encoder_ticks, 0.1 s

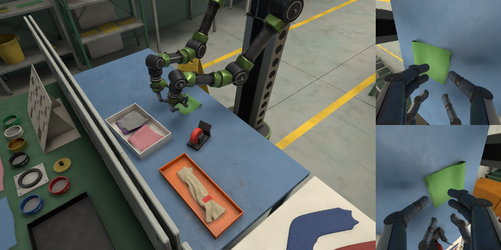R joints -13 34 75 7 -94 -155, 601 -34 74, -47 26 -84, -87 4 49, 36, tips 0 -27 146, 12 26 147, -12 26 147. L joints -11 32 77 7 -96 -155, 596 52 74, -47 -27 -84, 86 6 -50, 35, tips 0 27 145, 12 -26 146, -12 -26 147. Torso joints 578. Base. Camera 1140 888 944, -40 -57 -72, -80 60 -3
1897,2430,2897,2128,974,287,36,0,-27,146,12,26,147,-12,26,147,1919,2415,2922,2133,957,285,35,0,27,145,12,-26,146,-12,-26,147,578,0,0,2048

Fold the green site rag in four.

1900,2422,2915,2127,969,285,38,0,-29,146,12,28,147,-12,28,146,1917,2407,2938,2123,955,296,35,0,27,145,12,-26,146,-12,-26,146,578,0,0,2048
